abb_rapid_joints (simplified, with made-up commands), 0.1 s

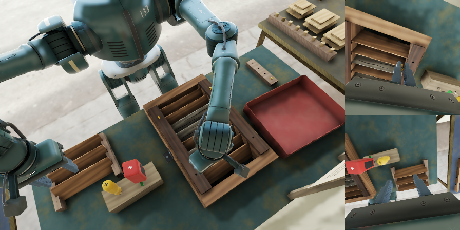R joints 134 59 -118 93 -68 100 -149, 444 -354 276, 0 0 -100, -1 -100 0, 56. L joints 96 -4 -96 40 -81 91 -131, 584 -7 137, 0 1 -100, 9 -100 -1, 8. Torso joints 336. Base. Camera 698 -144 743, -46 19 -87, 51 85 -8
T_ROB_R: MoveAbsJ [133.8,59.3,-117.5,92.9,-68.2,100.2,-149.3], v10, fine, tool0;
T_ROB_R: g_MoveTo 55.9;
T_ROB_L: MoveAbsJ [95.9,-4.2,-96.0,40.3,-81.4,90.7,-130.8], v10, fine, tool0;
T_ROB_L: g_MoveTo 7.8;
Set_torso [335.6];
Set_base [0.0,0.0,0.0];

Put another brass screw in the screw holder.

T_ROB_R: MoveAbsJ [133.8,59.2,-117.5,93.0,-68.2,100.2,-149.2], v150, fine, tool0;
T_ROB_L: MoveAbsJ [96.0,-4.0,-96.0,40.6,-81.4,90.6,-130.7], v150, fine, tool0;
T_ROB_L: g_MoveTo 0.0;
Set_base [-2.6,29.4,0.0];
